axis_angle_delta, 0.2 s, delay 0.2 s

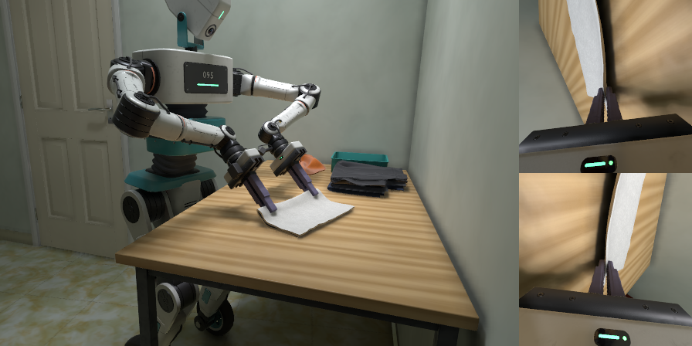R 488 -111 814, 72 -5 -70, 69 -5 72, 7. L 505 100 816, 71 -5 -70, -70 5 -72, 7. Base. Camera 997 -857 1120, -58 79 -22, 80 59 2

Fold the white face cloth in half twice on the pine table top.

right position: -1.3 0.1 -0.7; rotation: -0.40 -0.92 -0.01 1.1; gripper: 0.8
left position: -1.4 0.1 -0.7; rotation: -0.12 -0.99 -0.01 1.1; gripper: 0.8
base: 0.0 0.0 0.0
